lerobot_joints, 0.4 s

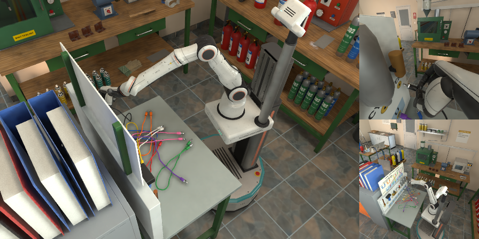R joints 13 27 96 123 -27 -43, 800 -226 184, 57 11 -81, 20 -98 1, 0, tips 24 56 155, 26 75 157, 10 64 88, -15 61 79, -31 60 72. Torso joints 540. Base. Camera 831 953 1409, -26 -58 -77, -92 39 1
{"j1.pos": 13.1, "j2.pos": 27.5, "j3.pos": 95.6, "j4.pos": 122.8, "j5.pos": -27.0, "j6.pos": -42.7, "grip.pos": 0, "thumb_x.pos": 24.0, "thumb_y.pos": 56.3, "thumb_z.pos": 154.7, "index_x.pos": 26.4, "index_y.pos": 75.4, "index_z.pos": 156.6, "middle_x.pos": 9.5, "middle_y.pos": 64.2, "middle_z.pos": 88.3, "ring_x.pos": -14.8, "ring_y.pos": 61.0, "ring_z.pos": 79.1, "little_x.pos": -31.4, "little_y.pos": 59.7, "little_z.pos": 71.9, "t1.pos": 540.2, "forward.pos": 0.0, "left.pos": 0.0, "turn_left.pos": 0.0}

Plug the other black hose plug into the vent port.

{"j1.pos": 13.6, "j2.pos": 29.8, "j3.pos": 90.5, "j4.pos": 135.6, "j5.pos": -28.9, "j6.pos": -60.2, "grip.pos": 0, "thumb_x.pos": 25.0, "thumb_y.pos": 63.0, "thumb_z.pos": 151.2, "index_x.pos": 27.5, "index_y.pos": 69.2, "index_z.pos": 153.2, "middle_x.pos": 9.5, "middle_y.pos": 63.4, "middle_z.pos": 89.0, "ring_x.pos": -14.3, "ring_y.pos": 61.6, "ring_z.pos": 78.4, "little_x.pos": -30.7, "little_y.pos": 59.5, "little_z.pos": 72.3, "t1.pos": 540.2, "forward.pos": -0.1, "left.pos": 0.0, "turn_left.pos": 0.0}
